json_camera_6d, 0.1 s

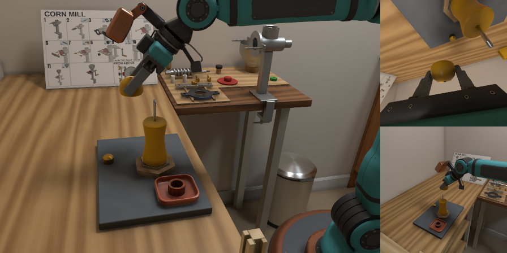R -136 -96 751, -67 69 28, 9 46 -89, 54. Camera 454, 4 -89 -45
{"arm": {"position": [-0.136, -0.096, 0.751], "rotation": [0.736, 0.567, 0.369, 0.093, 0.456, -0.885], "gripper": 0.054}}

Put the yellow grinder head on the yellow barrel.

{"arm": {"position": [-0.105, -0.105, 0.707], "rotation": [0.733, 0.551, 0.399, 0.137, 0.455, -0.880], "gripper": 0.044}}
